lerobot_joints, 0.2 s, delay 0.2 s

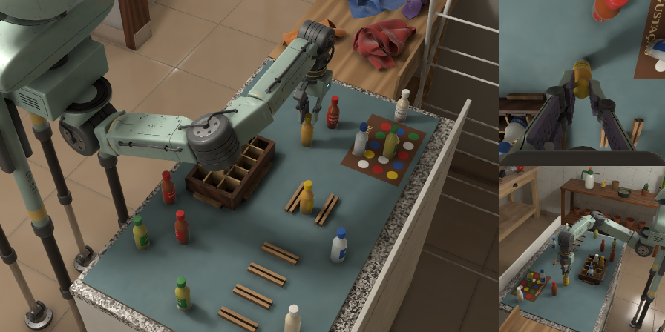R joints 5 107 -83 88 107 -97 -5, 633 357 113, 0 0 -100, 100 0 0, 18. Torso joints 614. Base. Camera 1096 -781 1273, -33 58 -74, 87 49 0
{"j1.pos": 5.0, "j2.pos": 107.2, "j3.pos": -82.9, "j4.pos": 88.1, "j5.pos": 107.2, "j6.pos": -97.2, "j7.pos": -4.6, "grip.pos": 15, "t1.pos": 613.7, "forward.pos": 0.0, "left.pos": 0.0, "turn_left.pos": 0.0}

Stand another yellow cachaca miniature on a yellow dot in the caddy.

{"j1.pos": 4.5, "j2.pos": 108.9, "j3.pos": -80.7, "j4.pos": 86.0, "j5.pos": 108.6, "j6.pos": -99.9, "j7.pos": -5.2, "grip.pos": 0, "t1.pos": 613.8, "forward.pos": -0.1, "left.pos": 0.0, "turn_left.pos": 0.0}
